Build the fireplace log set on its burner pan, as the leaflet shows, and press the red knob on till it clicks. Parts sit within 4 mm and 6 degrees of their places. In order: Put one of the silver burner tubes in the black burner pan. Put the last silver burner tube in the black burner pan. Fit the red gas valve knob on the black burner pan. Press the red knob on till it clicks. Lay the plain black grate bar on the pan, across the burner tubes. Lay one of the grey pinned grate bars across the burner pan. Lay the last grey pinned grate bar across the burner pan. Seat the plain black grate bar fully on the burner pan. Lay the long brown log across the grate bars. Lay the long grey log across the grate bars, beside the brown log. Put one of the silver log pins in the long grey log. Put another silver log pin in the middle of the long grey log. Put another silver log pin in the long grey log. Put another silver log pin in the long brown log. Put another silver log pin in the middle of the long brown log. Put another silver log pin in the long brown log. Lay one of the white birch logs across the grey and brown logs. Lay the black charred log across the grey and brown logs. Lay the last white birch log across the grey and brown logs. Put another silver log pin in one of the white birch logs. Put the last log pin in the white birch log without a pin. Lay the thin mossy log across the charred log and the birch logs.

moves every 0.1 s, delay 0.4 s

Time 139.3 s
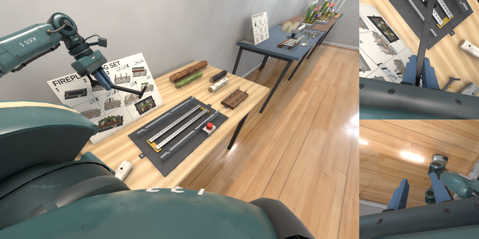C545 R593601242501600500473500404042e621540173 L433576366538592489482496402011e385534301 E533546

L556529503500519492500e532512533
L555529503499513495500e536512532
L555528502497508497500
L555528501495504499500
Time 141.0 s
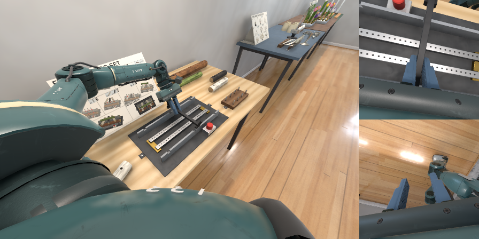C545 R593601242501600500473500404042e621540173 L497611369540583460429501430011e425550336 E533546

L498506501494500506500
L497504502495500505500
L498505501495500502500
L500508499495499499500
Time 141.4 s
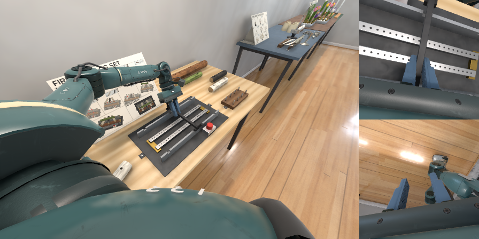C545 R593601242501600500473500404042e621540173 L496615368531584455430488430011e430551338 E533546

L500510499
L500508500
L502504501
L504501503502500498500
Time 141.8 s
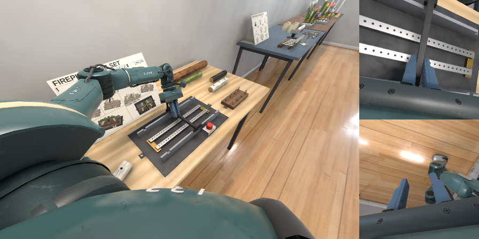C545 R593601242501600500473500404042e621540173 L496617369527581448431479431011e436553339 E533546

L503501502505500495500
L501502502508500491500
L500503501509501490500
L500503500509501492500
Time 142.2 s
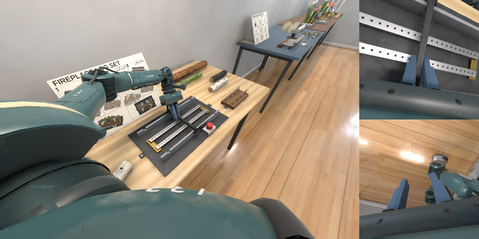C545 R593601242501600500473500404042e621540173 L496620369527581448431479431011e438555339 E533546

L500503500506501496500
hold
hold
hold
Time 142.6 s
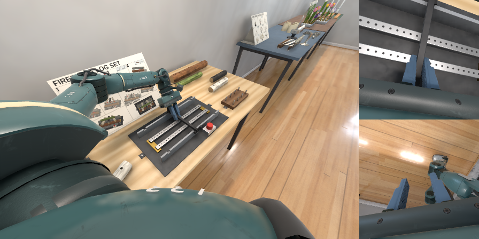C545 R593601243501600500473500404042e621540173 L496621369538582457430495429011e431555338 E533546

L500502500501500501514
hold
hold
hold
R505500497500500500530 L499493499
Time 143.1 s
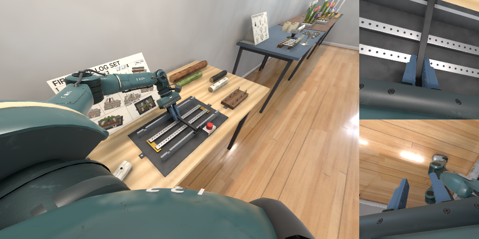C545 R593601242501600500473500404042e621540173 L496622369540582459430499429011e428555337 E533546

R514500490 L499481499
R526499482 L492471496505500505506e484480498
R536499476 L480468489513500513500
R541499473 L470468483520500519500
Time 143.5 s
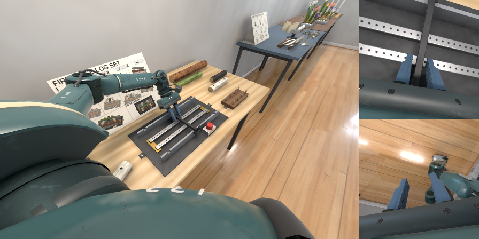C545 R593601242501600500473500404042e621540173 L496622369539583460430499429025e428555337 E533546

R542499472500500501500 L465471480523500522500
R536499477 L468476482521500520500
R527499483 L474482486516500516500
R516500490 L484489492510500511500
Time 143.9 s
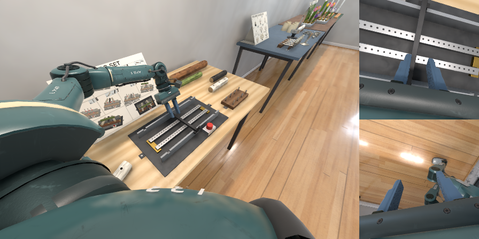C545 R603601236501600500473500404069e616537162 L492612367531589467430499429031e421548335 E533546

R507500496 L493496497
hold
hold
hold
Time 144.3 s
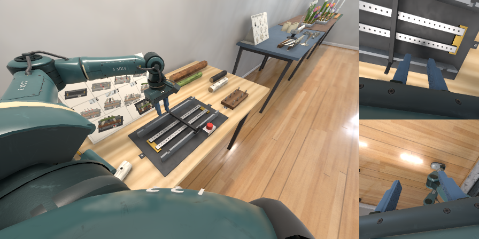C545 R618600226500600500473500404072e608532153 L479601360505600497430501429031e409540329 E533546

hold
hold
B502498504
B505496511
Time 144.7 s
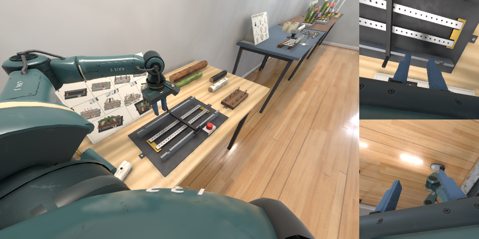C545 R620600225500600500473500404072e608532152 L478600359500600500430500429031e409540329 E533546

B509493519
B512490527
B516487535
B519484541
B522482548
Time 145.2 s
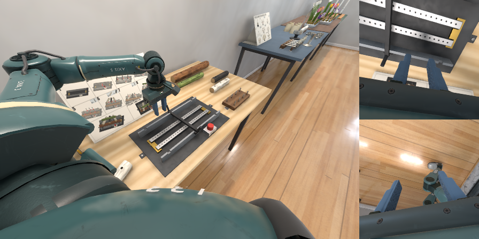C545 R620600225500600500473500404072e607532151 L478600359500600500430500429031e409540329 E533546

B525480555
B529478561
B531475566
B533474570
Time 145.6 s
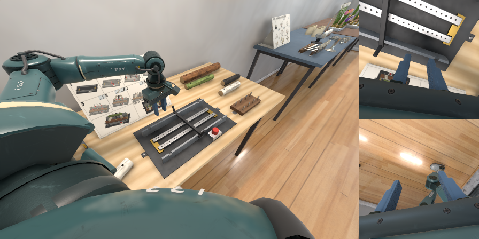C545 R620600225500600500473500404072e605532150 L478600359500600500430500429031e409540330 E533546

B535473575
B537472578
B538471581
B539471583
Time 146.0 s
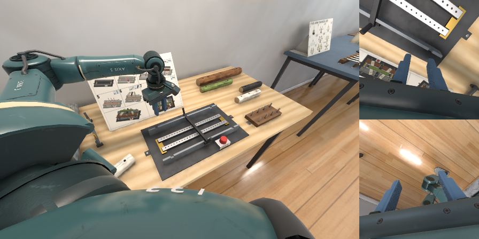C545 R620600225500600500473500404072e604532149 L478600359500600500430500429031e409540330 E533546

B540470585
B541470584
B540470583
B539471583
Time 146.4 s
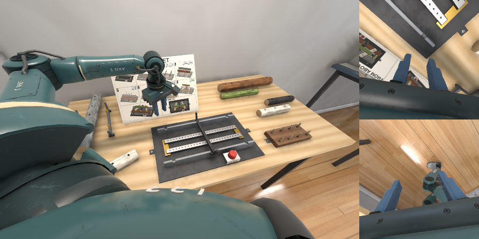C545 R620600225500600500473500404072e603532148 L478600359500600500430500429031e409540331 E533546

B538471582
B537472579
B536473575
B534474572
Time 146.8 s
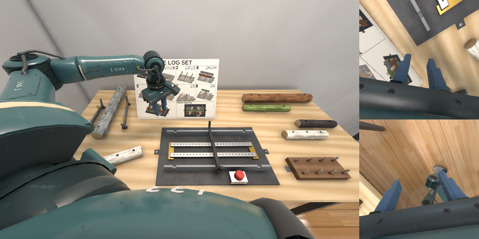C545 R620600225500600500473500404072e603532148 L478600359500600500430500429031e409540331 E533546

B531476567
B529478561
B526480555
B523481550
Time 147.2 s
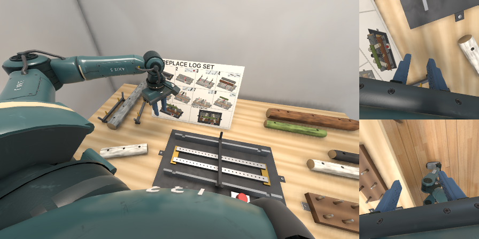C545 R620600225500600500473500404072e604532149 L478600359500600500430500429031e409540330 E533546

B519484543
B516487535
B513490528
B509492520
